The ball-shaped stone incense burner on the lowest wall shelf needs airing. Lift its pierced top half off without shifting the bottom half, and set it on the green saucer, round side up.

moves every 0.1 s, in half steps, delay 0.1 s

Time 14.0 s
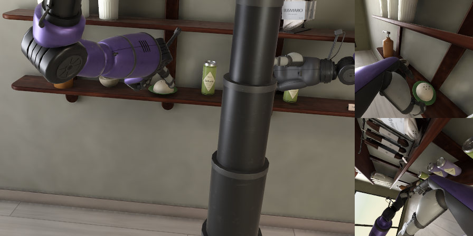C523 R574590598407492465465534587168t526482716i537682718m507683719r478684713l451681680e729502553 L481625641536569563587499451076t526488718i526348720m511423628r483431612l463432602e429556470

L480486418r500499503l500500503e454502441
L485490427e462500448
L492490442r500499502e472496462
L497494461e482494482
L499498482
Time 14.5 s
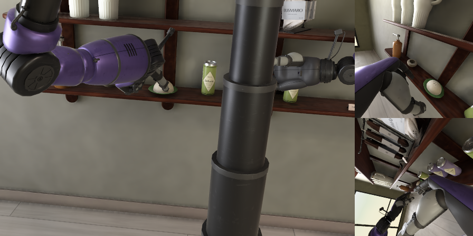C523 R574590598407492465465534587168t526482716i537682718m507683719r478684713l451681680e729502553 L477622623537568563587499450076t526488718i526348720m511424629r483430615l463432605e420557455

L500500494
hold
hold
hold
hold
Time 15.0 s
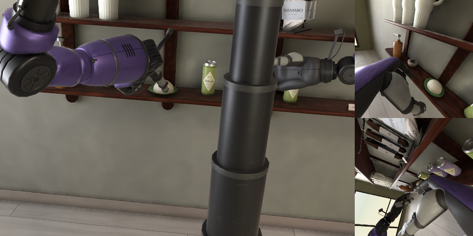C523 R574590598406492466465534587168t526482716i537682718m507683719r478684713l451681680e729502553 L477622623537568563587499450076t526488718i526348720m511424629r483430615l463432605e419557454

hold
L501498498
hold
hold
hold
